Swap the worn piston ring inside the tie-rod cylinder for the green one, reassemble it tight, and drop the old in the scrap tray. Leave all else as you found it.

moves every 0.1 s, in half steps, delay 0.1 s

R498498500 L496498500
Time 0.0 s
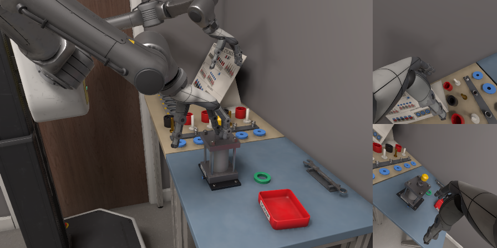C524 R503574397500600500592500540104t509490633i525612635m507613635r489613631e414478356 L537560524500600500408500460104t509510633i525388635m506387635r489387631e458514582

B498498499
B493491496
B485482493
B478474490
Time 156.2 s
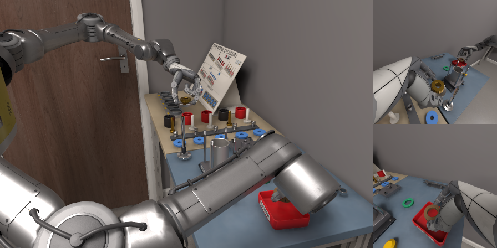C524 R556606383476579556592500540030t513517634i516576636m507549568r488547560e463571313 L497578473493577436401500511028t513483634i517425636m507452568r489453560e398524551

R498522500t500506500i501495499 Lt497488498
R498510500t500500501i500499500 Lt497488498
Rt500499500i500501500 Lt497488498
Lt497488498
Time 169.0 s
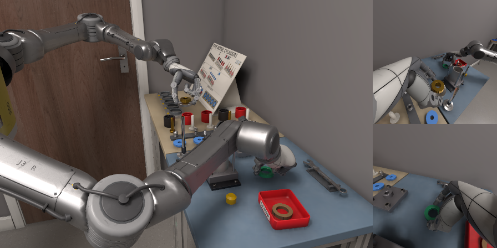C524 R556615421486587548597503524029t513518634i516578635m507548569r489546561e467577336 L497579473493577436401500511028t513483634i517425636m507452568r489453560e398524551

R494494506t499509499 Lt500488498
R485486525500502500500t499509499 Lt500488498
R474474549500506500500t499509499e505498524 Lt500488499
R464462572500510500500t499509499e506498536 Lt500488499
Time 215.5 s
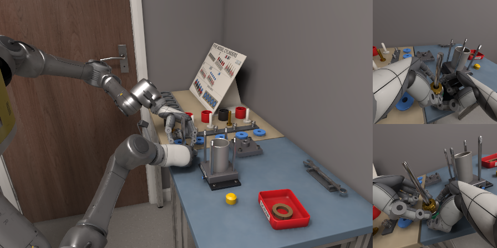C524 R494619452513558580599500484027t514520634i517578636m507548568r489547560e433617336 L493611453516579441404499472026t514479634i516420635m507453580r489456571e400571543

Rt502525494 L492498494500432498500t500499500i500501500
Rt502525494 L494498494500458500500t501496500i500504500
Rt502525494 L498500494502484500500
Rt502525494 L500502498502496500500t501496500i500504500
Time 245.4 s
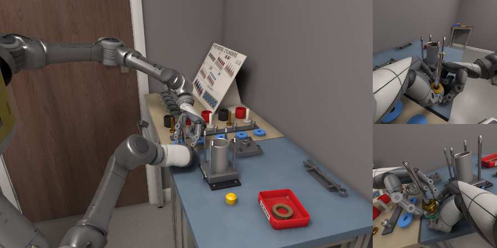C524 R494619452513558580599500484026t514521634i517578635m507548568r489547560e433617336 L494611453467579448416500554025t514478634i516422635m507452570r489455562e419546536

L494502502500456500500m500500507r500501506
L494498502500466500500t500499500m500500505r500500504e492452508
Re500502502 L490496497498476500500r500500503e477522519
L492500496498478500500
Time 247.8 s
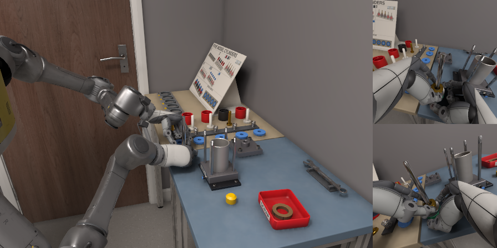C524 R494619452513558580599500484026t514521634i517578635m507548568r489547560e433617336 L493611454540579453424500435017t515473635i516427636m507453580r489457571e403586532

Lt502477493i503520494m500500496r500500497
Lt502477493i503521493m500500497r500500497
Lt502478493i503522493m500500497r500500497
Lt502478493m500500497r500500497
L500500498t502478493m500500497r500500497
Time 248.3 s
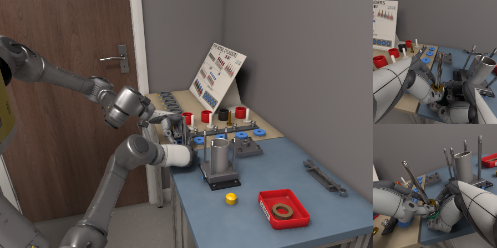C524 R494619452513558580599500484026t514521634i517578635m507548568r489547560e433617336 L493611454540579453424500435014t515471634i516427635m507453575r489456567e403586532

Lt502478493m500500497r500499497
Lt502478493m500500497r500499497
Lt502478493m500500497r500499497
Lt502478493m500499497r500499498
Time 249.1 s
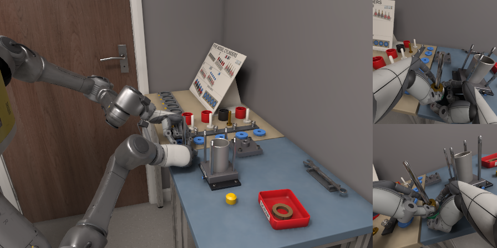C524 R494619452513558580599500484026t514521634i517578635m507548568r489547560e433617336 L493611454538579451421500439015t515471634i517427635m507452568r489454560e402585533

L502500502500532500500t502478493
L502500502500528500500t502478494
L502498500500520500500t502478494
Lt502478494
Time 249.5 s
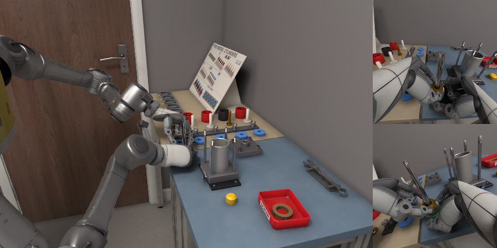C524 R494619452513558580599500484026t514521634i517578635m507548568r489547560e433617336 L493611454527579445410500456015t515471634i517428635m507451567r489453560e400579538

Lt502477493
Lt502477493
Lt502477493
L498500500500502498500t502477493
L500500500500510498500t502477493
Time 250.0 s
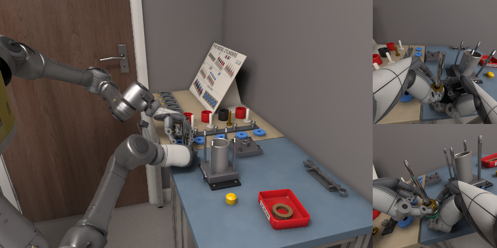C524 R494619452513558580599500484026t514521634i517578635m507548568r489547560e433617336 L493611454525579444409500458015t515471634i517428635m507451567r489453560e400578539

L502500500500518500500t502477493
L502500498500526500500t502478493
L502500498500530500500t502478493
L502500500500526500500t502478493e509458514
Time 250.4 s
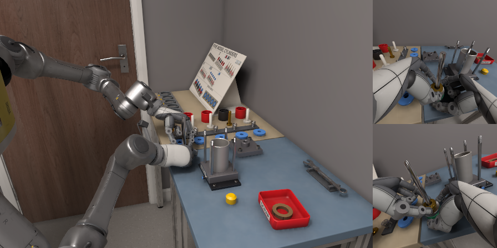C524 R494619452513558580599500484026t514521634i517578635m507548568r489547560e433617336 L493611454519579441405500470015t515471634i517428635m507451567r489453560e400574542

L502498500500518500500t501478493
L500500498500510500500t501478494
Lt501478494
Lt501478494
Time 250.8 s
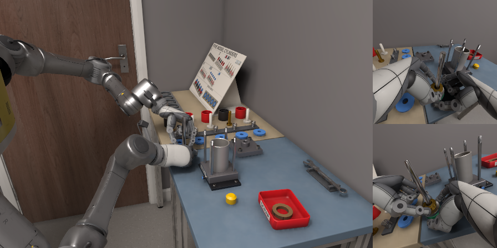C524 R494619452513558580599500484026t514521634i517578635m507548568r489547560e433617336 L494611454510579439401500483015t515471634i517428635m507451567r489453560e401567544

Lt501477493
L500500498500502500500t501477493
L500500498500508500500t501477493
L500500498500516500500t501478493
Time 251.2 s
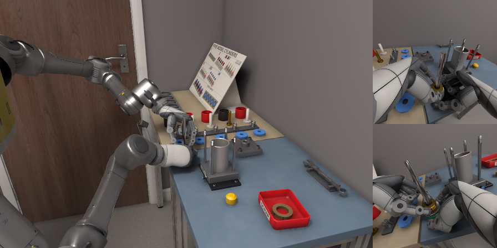C524 R494619452513558580599500484026t514521634i517578635m507548568r489547560e433617336 L494611454509579439401500485015t515471634i517428635m507451567r489453560e401567544

L502500498500526500500t501478493
L502500498500530500500t501478493
L502500498500526500500t501478494
L502500498502518500500t501478494
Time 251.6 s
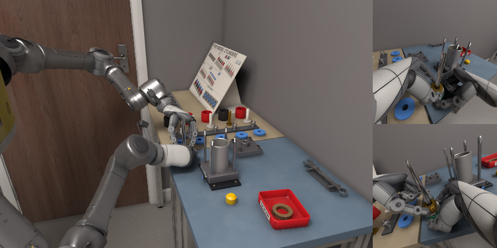C524 R494619452513558580599500484026t514521634i517578635m507548568r489547560e433617336 L494611454498578438400500503015t515471634i517427635m507451567r489453560e404559545

L500498498502510500500t501478494
Lt501478493
Lt501478493
Lt501478493
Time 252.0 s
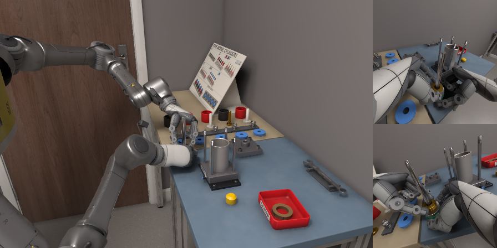C524 R494619452513558580599500484026t514521634i517578635m507548568r489547560e433617336 L494611454494579439400500509015t515471634i516427635m507451567r489453560e406552545

L498500498500502500500t501478494
L500500498500510500500t501478494
L500500496500516500500t501478494
L500500496500522500500t501478493
L500502496500524500500t501478493
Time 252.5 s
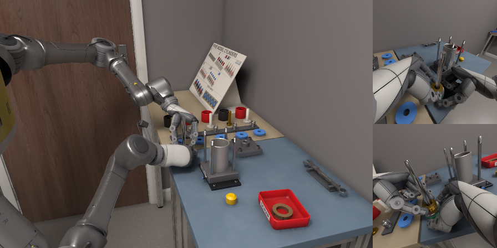C524 R494619452513558580599500484026t514521634i517578635m507548568r489547560e433617336 L494611454490579439401500516015t515471634i517427635m507451567r489453560e409547544

Re502500502 L504502500502522500500t501478494e552408463
L504500502504518500500t501478494e537448470
Re500498500 L500498496502516500500t501478494e521484481
L498498494t501477493
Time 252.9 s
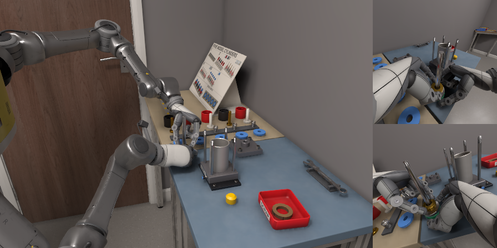C524 R494619452513558580599500484027t514521634i517578635m507548568r489547560e433616336 L494611454481579441405501531015t515471634i517428635m507451567r489453560e417531539

Lt501478493
Lt501478493
Lt501478493
L498500496500504500500t501478493
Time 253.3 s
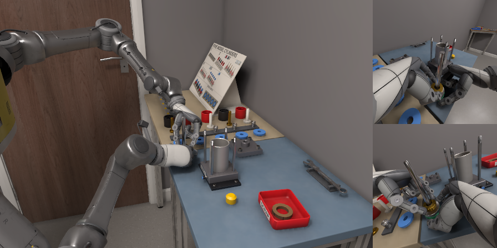C524 R494619452513558580599500484026t514521634i517578635m507548568r489547560e433616336 L494611454479579442406500535015t515471634i516428635m507451567r489453560e418530538

L498500496500510500500t501478493
L500500496500520500500t501478493
L502500496500528500500t501478494
L502500496500530500500t501478494
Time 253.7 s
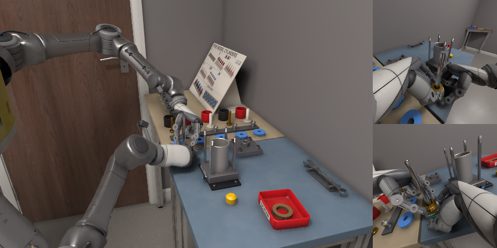C524 R494619452513558580599500484026t514521634i517578635m507548568r489547560e433617336 L494611454474579444409500542015t515471634i516428635m507451567r489453560e418537538

L500500496500524500500t501478494
L498500496500516500500t501478493
L498500496500510500500t501478493
Lt501478493
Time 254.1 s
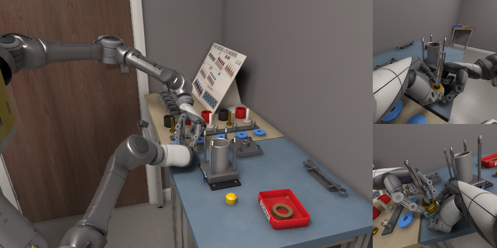C524 R494619452513558580599500484026t514521634i517578635m507548568r489547560e433617336 L494611453465579449418500557015t515471634i516428635m507451567r489453560e419545536

Lt500478494
Lt500478494
L498500498500502500500t500478494
L498500496500510500500t500478493
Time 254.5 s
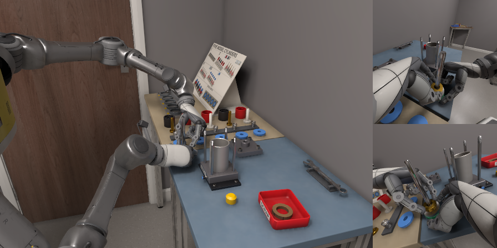C524 R494619452513558580599500484026t514521634i517578635m507548568r489547560e432617336 L494611453464579450419500558015t515471634i516427635m507451567r489453560e420546535

L500500496500520500500t500478493
L500500494500528500500t500478493
L500500494500530500500t500478494
L500500494500524500500t500478494
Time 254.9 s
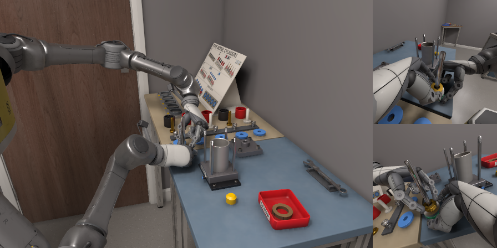C524 R494619452513558580599500484026t514520634i517578635m507548568r489547560e432617336 L494611453457579456429500570015t515471634i516427635m507451567r489453560e423549532

L498500496500516500500t500478494
Lt500478493
L498500498500504500500t500478493
Lt500478494
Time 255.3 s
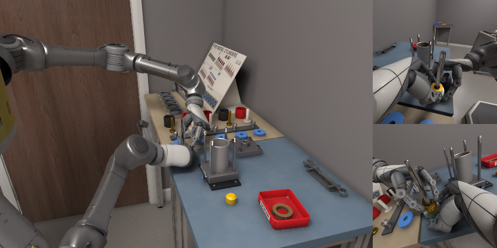C524 R494619452513558580599500484026t514520634i517578635m507548568r489547560e432617336 L494611453453579460436500577015t515471634i516428635m507451567r489453560e426551528

Lt500478494
L498498498t500478494
Lt500478493
Lt500478493
Lt500478493
Lt500478494
Lt500478494
Lt500478494
Lt500478493
Lt500482495i503518495
Lt500493499i501507499
L496500498500502500500t500501500i500499500
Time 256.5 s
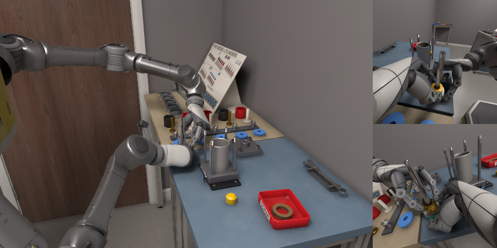C524 R494619452513558580599500484026t514520634i517578635m507548568r489547560e432617336 L495611453452579461436500577015t515471634i516428635m507451567r489453560e426551527

hold
Lt500501500
L496500500500476498500t500501500i500500499
L494500502500450498500t499502500i500498500
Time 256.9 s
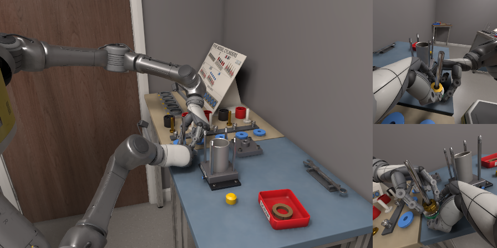C524 R494619452513558580599500484026t514521634i517578635m507548568r489547560e433617336 L494611453452579461437500578018t515473634i516425635m507451567r489453560e427551527

L492498506500448500500t499506499i500494500m500501503r500501503
L494496504500460500500m500502507r500501505e474462531
L496498500500466498500t499503500i500497500m500502508r500501506
L496498500500468498500m500501508r500501506
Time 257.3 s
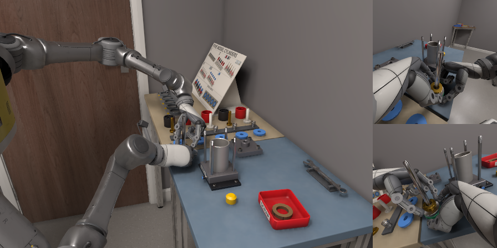C524 R494619452513558580599500484026t514521634i517578635m507548568r489547560e433616336 L494611453467579448415499553025t514478634i516421635m507453570r489454563e419545537

L496500502500468500500m500500506r500501505
L496500504500468500500r500502504e506426496
L496498502500474500500r500502503e500462500
L492496496498480500500r500501502e481528517
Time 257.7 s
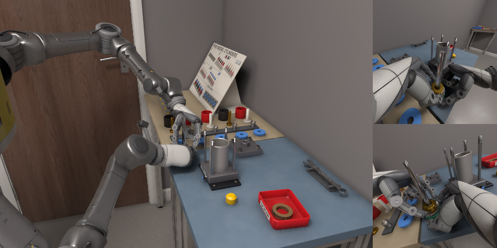C524 R494619452513558580599500484027t514520634i517578635m507548568r489547560e433617336 L495611454481579442405500531025t514479634i516420635m507454579r489455569e417532538

Re502500502 L490500493498482500500e471560523
L492500496498482498500m500499501e471568519
L496500500500482498500
L498500502500480500500
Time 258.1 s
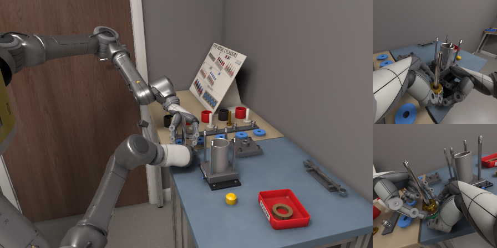C524 R494619452513559580599500484027t514520634i517578635m507548568r489547560e433616336 L494611453488579440402500518026t514479634i516420635m507453580r489457571e412540543

L498500500498480500500
L498500500498482498500
L498500500500482498500
L496498498500482500500
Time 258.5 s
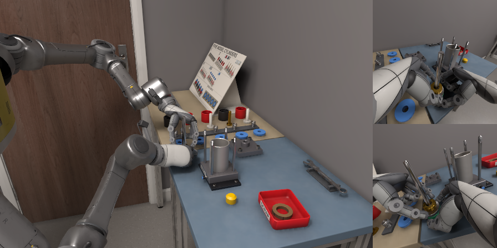C524 R494619452513558580599500484027t514520634i517578635m507548568r489547560e433616336 L494611454497579438400500504026t514479634i516420635m507453580r489456571e406552545

L496500498500482500500
L496500496500474500500
L492500494500446500500
L490500497500422500500
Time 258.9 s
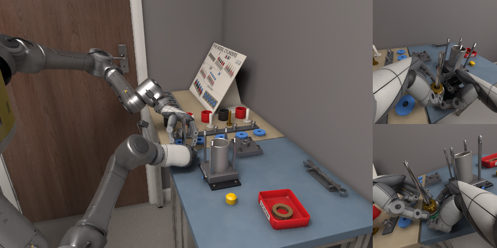C524 R494619452513558580599500484027t514520634i517578635m507548568r489547560e433616336 L494611454507579439401500489026t514479634i516420635m507453580r489456571e403561545

L490498497500422498500
L492498494500438498500t501497500i500502500
L496500494502466500500t501494500i500504500e520534465
L498500496502488500500i500504500
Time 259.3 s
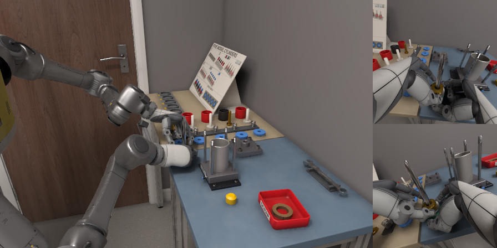C524 R494619452513558580599500484027t514520634i517578635m507548568r489547560e433616336 L493611454537578450420500440025t514478634i516421635m507453580r489456571e402582535

L500500498502496500500t501495500i500504500
Lt500499500i500504500
Lt500501500i500504500
L498498498500500500500i500505500
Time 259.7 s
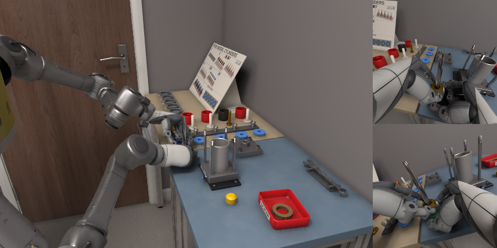C524 R494619452513558580599500484027t514520634i517578635m507548568r489547560e433616336 L493611454540579453424500435018t515473634i516425635m507453580r489456571e404583533

Lt500497500i500501500
Lt501488498i501509498m500500498r500500498
Lt502480495i502516495m500500496r500500497
Lt502478493i503521493r500500497
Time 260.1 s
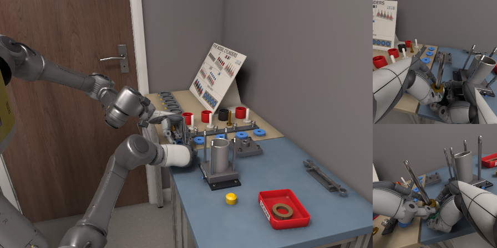C524 R494619452513558580599500484027t514520634i517578635m507548568r489547560e433616336 L493611454540579453424500435017t515473635i516427636m507453580r489456571e404583533

L500498500500502500500t502479494m500500497r500500497
L500498500500510500500t501479494i503522493m500500497r500500497
L500498500500518500500t502478494m500500497r500500497
L502498502500528500500t502478494m500500497r500500497
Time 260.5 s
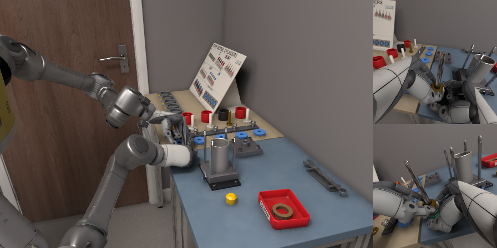C524 R494619452513558580599500484027t514520634i517578635m507548568r489547560e433616336 L493611454538579452422500438015t515472634i516428635m507452576r489456567e403582534

L502498502500532500500t502478494m500500497r500499497e490462531
L502498500500526500500t502478493m500500497r500499497
L500498500500518500500t502478493m500500497r500499497
L500498502500510500500t502478493m500500497
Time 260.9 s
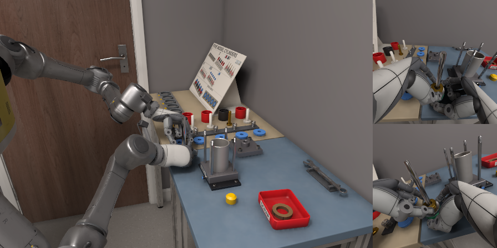C524 R494619452513558580599500484027t514520634i517578635m507548568r489547560e433616336 L493611454528579445411500454015t515472634i516428635m507452572r489456563e401576539

Lt501478494m500499497r500499498
L498498498t501478494
Lt501478494r500498499
L498498498500502500500t501478493
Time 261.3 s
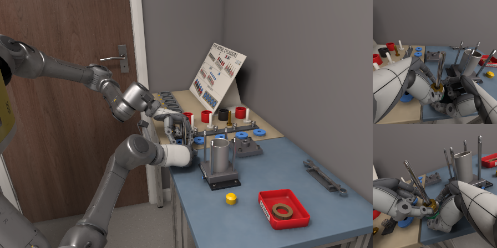C524 R494619452513558580599500484027t514520634i517578635m507548568r489547560e433616336 L493611454526579444409500458016t515472634i516428635m507452568r489455561e401575540

L500498500500510500500t501478493
L500498500500518500500t501478493
L502498500500528500500t501478494
L502498500500530500500t501478494i504521494
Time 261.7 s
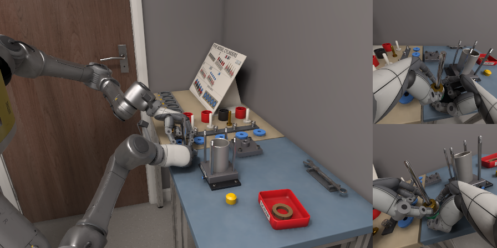C524 R494619452513558580599500484027t514520634i517578635m507548568r489547560e433616336 L493611454522579443407500465016t515471634i516428635m507451568r489453560e400573541

L502498500500524500500t501478494
L500498500498518500500t501478493
L500498500t501478494i503522493
Lt501479494
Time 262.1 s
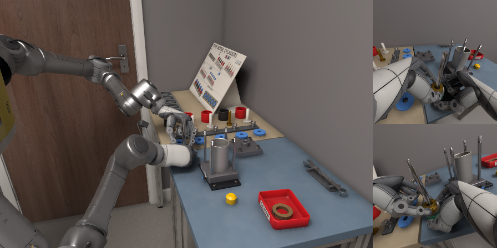C524 R494619452513558580599500484027t514520634i517578635m507548568r489547560e433616336 L493611454511579439402500482016t515471634i517428635m507451568r489453560e401566544

Lt501479494
Lt500478494
L500498498502504498500t500478494
L500498498502510498500t500478494
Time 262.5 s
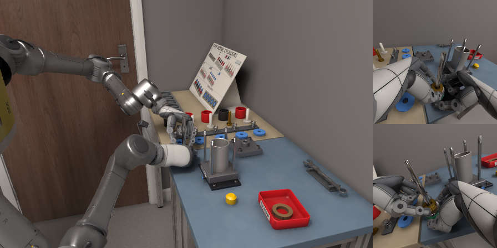C524 R494619452513558580599500484027t514520634i517578635m507548568r489547560e433616336 L494611454510578439401499483016t515471634i516428635m507451568r489453560e401566544

L500498498500518500500t500478493e514462505
L502500498500528502500t500478493
L502500498500532500500t500478493
L502498500500526500500t500478493i503521493
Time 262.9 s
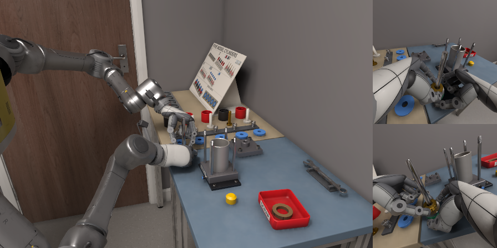C524 R494619452513558580599500484027t514520634i517578635m507548568r489547560e433617336 L494611454502579438400500496016t515471634i516428635m507451568r489453560e404559545

L500498500500516500500t500478493
L500498498500508500500t500478493
Lt500478494
Lt500478494
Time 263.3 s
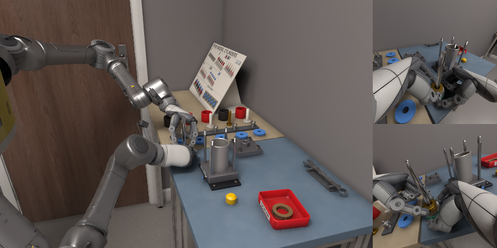C524 R494619452513558580599500484027t514520634i517578635m507548568r489547560e433617336 L494611454495578438400500509016t515471634i516428635m507451568r489453560e407551545

Lt500478494
L498498498500504500500t500478493
L498500496500510500500t500478493
L500500496500518500500t500478493
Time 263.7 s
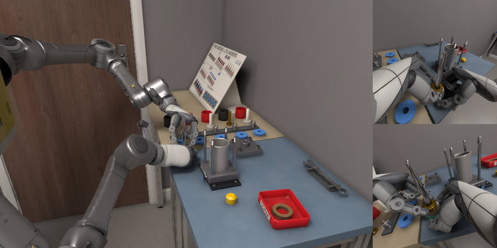C524 R494619452513558580599500484027t514520634i517578635m507548568r489547560e433617336 L494611454494578438401500510016t515471634i516428635m507451568r489453560e407550545

L498500494500526500500t500478494
L499502488500530500500t500478494
L501506484500524500500t500479494e599334403
L504500500504518500500t499479494e590342383
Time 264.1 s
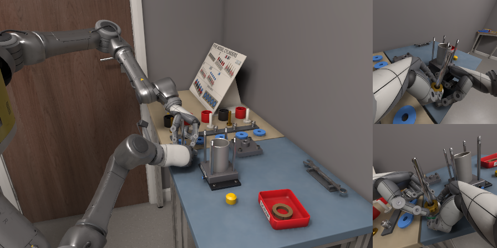C524 R494619451514559580599500483027t514520634i516578635m507548568r489547560e432617336 L494611452483577439404501528016t515472634i516428635m507451568r489453560e417532539

L502496508504516500500t500477493e565394401
L500496504502520500500t500477493e544446426
L500496498502526500500t500477493e537480442
L498498496502530500500t500477493
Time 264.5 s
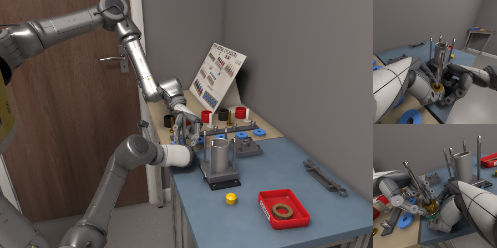C524 R494619452513558580599500483027t514520634i516578635m507548568r489547560e432617337 L495611454476578443408501539017t515473635i516428635m507451568r489453560e430509521

L498498496500526500500t500476493e526500461
L496498494500518502500t499479494i504521494e517508477
L496500496500510502500t499480494
Lt498481494
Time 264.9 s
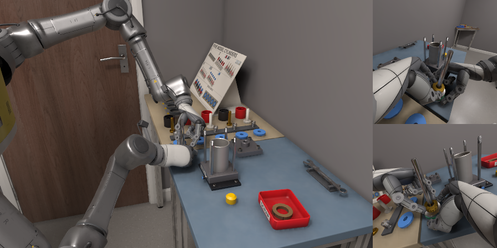C524 R494619452513558580599500484027t514520634i517577635m507548568r489547560e433617336 L494611454467579447415500553013t515469634i516428635m507451568r489453560e434508514

Lt498481494
Lt498481494
L496500496500502500500t498481494
L496500496500510500500t498481494e506514496
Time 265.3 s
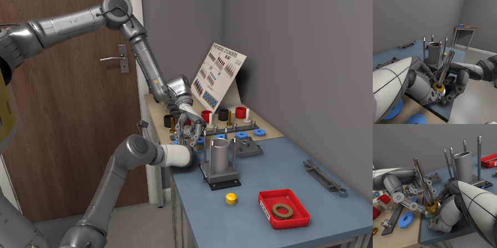C524 R494619452513558580599500484027t514520634i517577635m507548568r489547560e432617336 L495611454467579448416500554013t515469634i517428635m507451568r489453560e435509514

L498500496500518500500t498481494e510522494
L500500496500526498500t498482494
L500500494498530498500t498482494i503522493e521532477
L498500492498526500500t498482494i503521493e517534483
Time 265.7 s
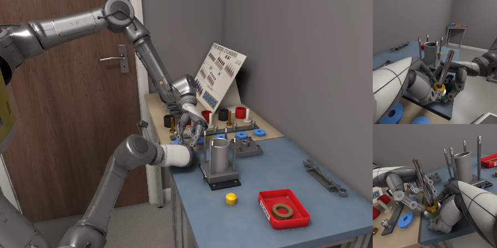C524 R494619452513558580599500484027t514520634i517577635m507548568r489547560e432617336 L495611453460579453424500565013t515468634i516428635m507451568r489453560e436511512

L496502494500520500500t498482494e513528487
L494502496500512500500t497483494
Lt497483494
Lt497483495
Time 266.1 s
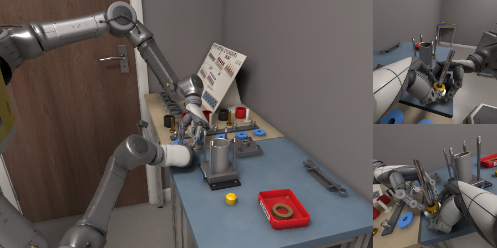C524 R494619451514558580599500483027t513519634i517577635m507548568r489547560e432617336 L495611453455579458432500573012t516468633i516428635m507451568r489453560e439515509

Lt497483495
L498498500500500500500t497483495
Lt497483495
Lt497483495
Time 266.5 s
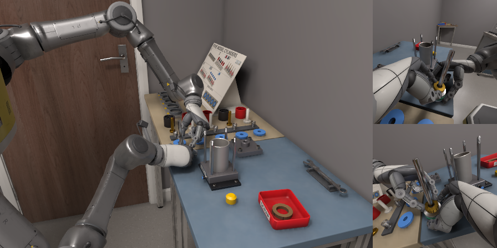C524 R494619452514558580599500483027t513519634i517577635m507548568r489547560e432617336 L495611453455579458431500573012t516468633i516428635m507451568r489453560e439515509

Lt496483494i504522493
L498498500500500500500t496483494
Lt496483494i504521493
Lt496483495i504522493
Lt496483495
